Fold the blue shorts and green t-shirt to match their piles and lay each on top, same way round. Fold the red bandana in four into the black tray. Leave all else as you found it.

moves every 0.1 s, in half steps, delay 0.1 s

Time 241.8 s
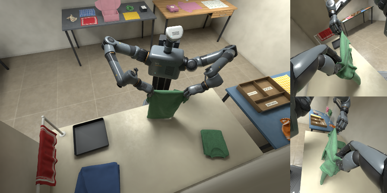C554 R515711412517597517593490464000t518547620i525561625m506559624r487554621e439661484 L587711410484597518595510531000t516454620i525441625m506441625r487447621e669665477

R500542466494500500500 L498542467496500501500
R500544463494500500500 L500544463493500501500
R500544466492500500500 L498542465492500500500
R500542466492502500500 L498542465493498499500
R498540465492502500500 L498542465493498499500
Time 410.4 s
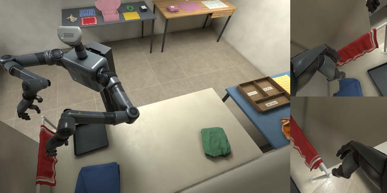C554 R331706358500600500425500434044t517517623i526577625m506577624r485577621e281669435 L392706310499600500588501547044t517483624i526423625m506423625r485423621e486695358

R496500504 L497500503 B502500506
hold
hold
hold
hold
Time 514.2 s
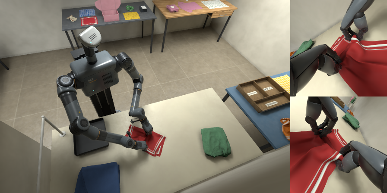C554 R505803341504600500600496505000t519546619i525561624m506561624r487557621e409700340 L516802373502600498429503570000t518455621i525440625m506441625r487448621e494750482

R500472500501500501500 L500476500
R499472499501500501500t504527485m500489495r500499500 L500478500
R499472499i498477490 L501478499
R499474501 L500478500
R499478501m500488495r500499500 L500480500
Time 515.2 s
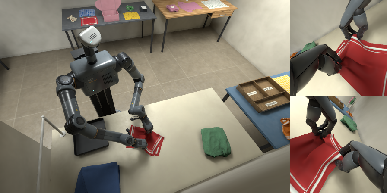C554 R505792341503600500600497505000t519546620i525562625m506561625r487555621e409691337 L516793373502600498429503571000t518455621i525440625m506441625r487448621e496749482

Ri498476490
hold
hold
Rm500487494r500499500
hold
hold
Ri498475489
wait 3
R500490500 L500490500
R500480500 L500480500
R500472500 L500472500
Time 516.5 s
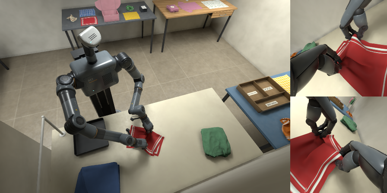C554 R505790341503600500600497505000t519546620i525562625m506561625r487554621e408689337 L516791373502600498429503570000t518455621i525440625m506441625r487448621e496749482

R499466501 L500466500
R499462499 L501462501
R499462499 L500462500
R500462500 L500462500
R500462500 L500462500501500499500
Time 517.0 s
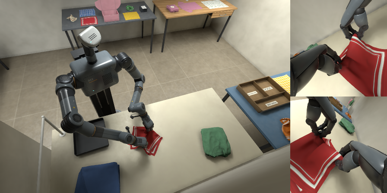C554 R505780341503600500600497505000t519546620i525562625m506561625r487554621e408679336 L516781373502600497429503570000t518455621i525440625m506441625r487448621e497748481

R500462500 L501462501
R499462501 L501464501e514496494
R499462501 L500462500
R500462500 L500462500
R500462500 L500462500
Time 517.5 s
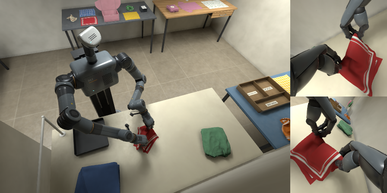C554 R505770341503600500600497506000t519546620i525562625m506561625r487554621e408669337 L517770373503600498429503570000t518455621i525440625m506441625r487448621e500747479

R499462499 L500462500
R500462500 L500462500
R500462500 L500462500
R500462500 L500464500
R500464500 L500464500
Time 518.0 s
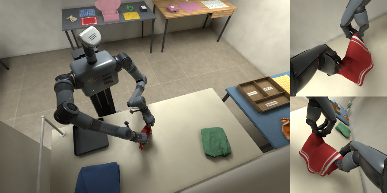C554 R505759341503600500600497506000t519546620i525562625m506561625r487554621e408658340 L517760373503600498429503570000t518455621i525440625m506441625r487448621e502747475

R500470500 L500470500
R500480500 L500480500
R500490500 L500490500
hold
hold
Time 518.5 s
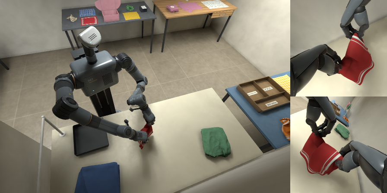C554 R505755341503600500600497506000t519546620i525562625m506561625r487554621e409652342 L517755373503600498429503570000t518455621i525440625m506441625r487448621e503747473

hold
hold
hold
hold
hold
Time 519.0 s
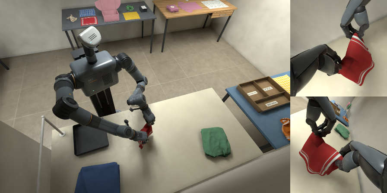C554 R505755341503600500600497506000t519546620i525562625m506561625r487554621e409652342 L517755373503600498429503570000t518455621i525440625m506441625r487448621e503747473

hold
hold
hold
hold
hold
hold
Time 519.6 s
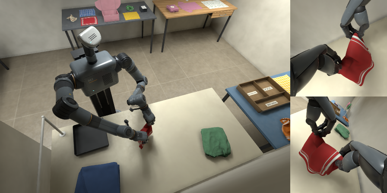C554 R505755341503600500600497506000t519546620i525562625m506561625r487554621e409652342 L517755373503600498429503570000t518455621i525440625m506441625r487448621e503747473

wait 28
R500492500e500494500 L500492500e506490503
R500478500e500480500 L500478500e506476503
R500462500e500464500 L500464500e501464501
R499452501e500452503 L499452501e500458500
R499448501e503446506 L499446501e500456497
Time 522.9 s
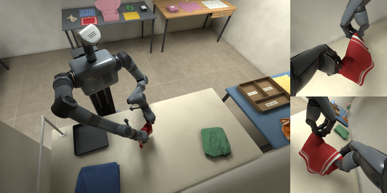C554 R505748341503600500600497506000t519546620i525562625m506561625r487554621e409645342 L517749373503600498429503570000t518455621i525440625m506441625r487448621e504739473

R499452501e501450504 L499450501e500458497
R500458500e500458500 L500460500e500460500
R500468500e500468497 L500470500e499460504
R500484500e500484494 L500484500e499470507
R500496500
